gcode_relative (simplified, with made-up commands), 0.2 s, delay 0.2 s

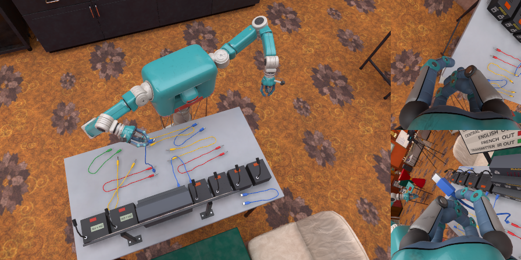R 380 -382 496, 68 63 -38, -28 -26 -92, 0, tips 0 16 97, 8 0 122, 0 -15 74, -6 0 120. L 361 415 293, 38 -17 -91, 82 -38 42, 0, tips 0 -16 97, 12 0 123, 0 15 74, -12 0 123. Base. Camera 960 -478 1659, -39 25 -88, 51 86 1

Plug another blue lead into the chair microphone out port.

T1 G91 G1 X9.2 Y47.1 Z-0.5 A0.3 B-0.5 C0.2 S0.0
